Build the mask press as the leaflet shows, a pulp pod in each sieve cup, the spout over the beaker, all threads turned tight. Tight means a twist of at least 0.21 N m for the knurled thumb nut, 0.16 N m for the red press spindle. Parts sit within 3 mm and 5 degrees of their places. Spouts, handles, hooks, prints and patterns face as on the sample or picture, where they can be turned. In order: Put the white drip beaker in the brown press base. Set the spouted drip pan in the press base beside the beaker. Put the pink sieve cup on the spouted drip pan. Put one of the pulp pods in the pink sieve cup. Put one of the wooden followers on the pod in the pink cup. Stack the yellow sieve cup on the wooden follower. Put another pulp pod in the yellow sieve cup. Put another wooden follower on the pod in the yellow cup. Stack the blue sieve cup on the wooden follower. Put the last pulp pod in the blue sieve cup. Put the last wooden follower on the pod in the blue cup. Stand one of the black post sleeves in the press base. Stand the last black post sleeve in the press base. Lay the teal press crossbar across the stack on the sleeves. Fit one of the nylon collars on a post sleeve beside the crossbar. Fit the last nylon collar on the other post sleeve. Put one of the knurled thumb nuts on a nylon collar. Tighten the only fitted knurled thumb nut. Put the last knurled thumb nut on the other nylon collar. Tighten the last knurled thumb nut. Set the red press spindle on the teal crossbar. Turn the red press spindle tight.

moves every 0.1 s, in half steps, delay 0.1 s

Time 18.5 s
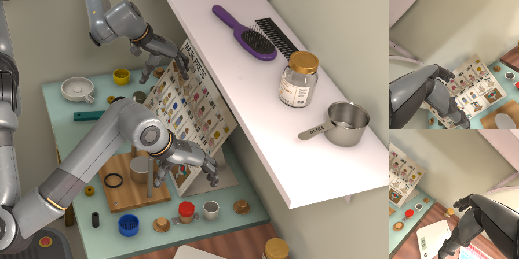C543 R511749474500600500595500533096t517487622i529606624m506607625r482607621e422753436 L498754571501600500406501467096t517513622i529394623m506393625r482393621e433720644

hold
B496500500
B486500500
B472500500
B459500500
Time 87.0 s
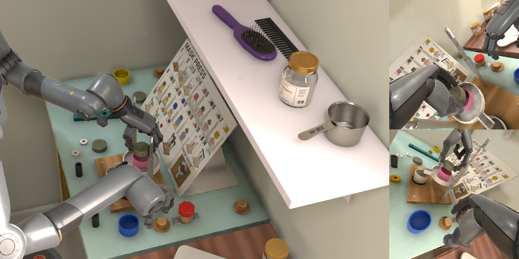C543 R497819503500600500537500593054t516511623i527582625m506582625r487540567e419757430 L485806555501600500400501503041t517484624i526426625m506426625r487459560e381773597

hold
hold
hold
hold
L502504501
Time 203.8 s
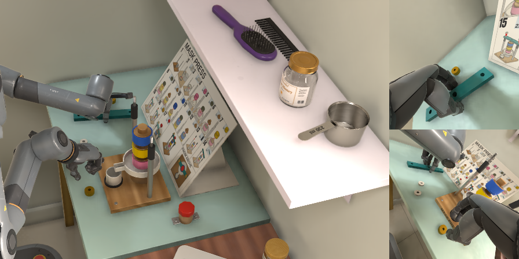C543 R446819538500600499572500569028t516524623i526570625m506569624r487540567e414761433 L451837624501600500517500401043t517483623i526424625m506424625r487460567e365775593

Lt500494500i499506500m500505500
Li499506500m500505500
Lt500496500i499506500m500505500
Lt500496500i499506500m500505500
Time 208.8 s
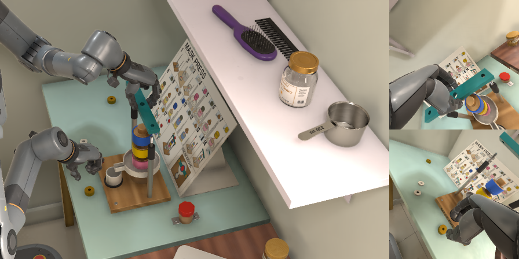C543 R446819538500600499573500569028t516524623i526570625m506569624r487540567e414761433 L485767556501600502406501465024t517475623i525435625m506434624r486457556e404764601

L501518498498502499500
L500512500
hold
hold
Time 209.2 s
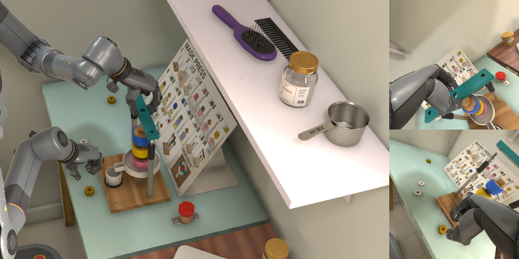C543 R446819538500600499572500569028t516524623i526570625m506569624r487540567e414761433 L486770555501600500405501468024t517475623i525435625m506434624r486457556e403765601

hold
hold
L499502502498500499500
L501504503497500497500
L501504503497500497500
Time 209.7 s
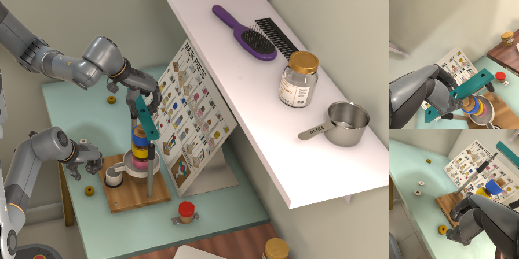C543 R446819538500600499572500569028t516524623i526570625m506569624r487540567e414761433 L486771555501600500405501468024t517475623i525435625m506434624r486457556e403765601

L499504502
L500506500498500499500
L500508500
L500508500
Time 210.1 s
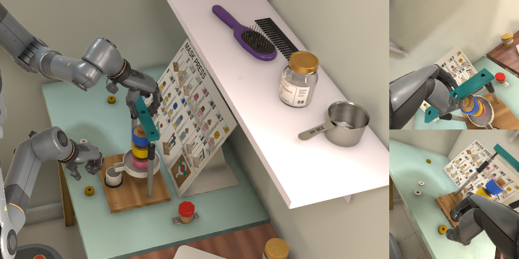C543 R446819538500600499572500569028t516524623i526570625m506569624r487540567e414761433 L486772555503600498405502468024t517475623i525435625m506434624r486457556e401765602

L500508500
Lt503471490m500512495
hold
hold
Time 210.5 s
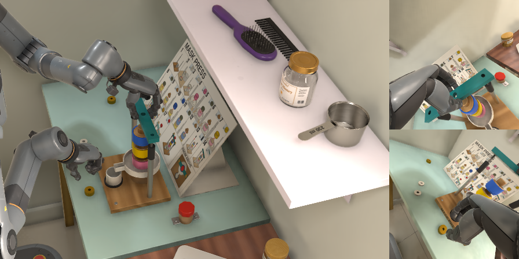C543 R446819538500600499572500569028t516524623i526570625m506569624r487540567e414761433 L486774555503600498405502468024t517475623i525435625m506434624r486457556e400766602

L500506500
L498512499503500499500
L498514499
L500512500
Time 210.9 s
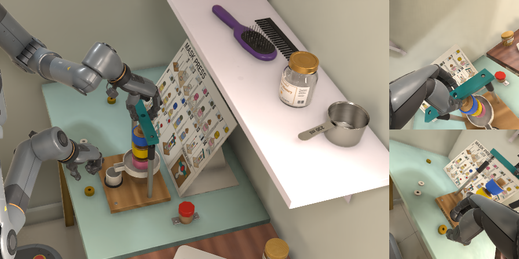C543 R446819538500600499572500569028t516524623i526570625m506569624r487540567e414761433 L486776555503600499405502468024t517475623i525435625m506434624r486457556e400766602

L502510501
hold
L499502502
L497504501
